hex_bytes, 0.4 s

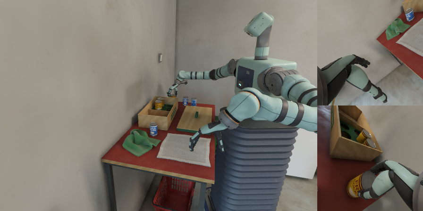R 127 488 1594, 0 100 0, -91 0 -40, 50, tips 13 8 105, 18 70 105, 3 71 105. L 164 352 533, 0 100 0, 98 0 -19, 81, tips 13 10 103, 18 -89 104, 3 -90 105. Base. Camera 564, 0 34 94, 100 0 0

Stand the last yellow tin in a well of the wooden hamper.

7FA8026238008008008F08008008008008008008008008008047FD7FF800800800000800800800800800800800800800800800800
